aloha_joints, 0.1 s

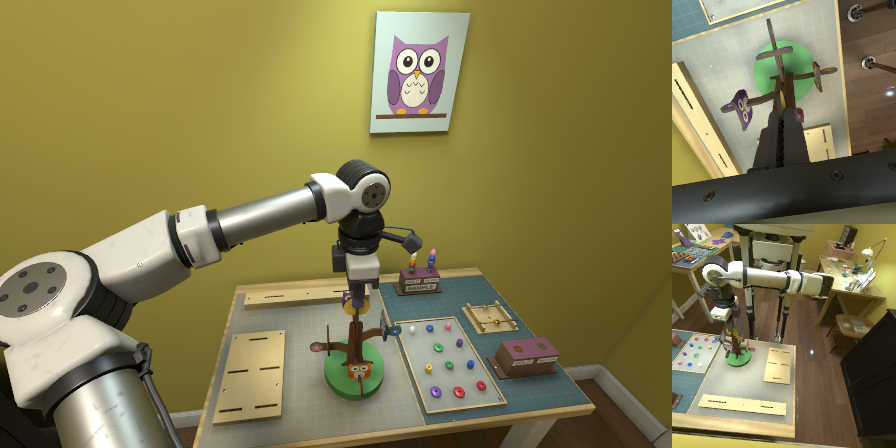R joints -34 108 74 115 67 96 20, 607 -190 223, 0 -1 -100, -97 24 -1, 3. Torso joints 593. Base. Camera 255 -29 608, 82 -28 -50, -32 -95 0
[-0.597, 1.878, 1.285, 2.002, 1.171, 1.678, 0.343, 0.03, 0.593, 0.000, 0.000, 0.000]

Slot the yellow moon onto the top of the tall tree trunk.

[-0.597, 1.875, 1.290, 2.006, 1.176, 1.674, 0.342, 0.14, 0.593, 0.000, 0.000, 0.000]
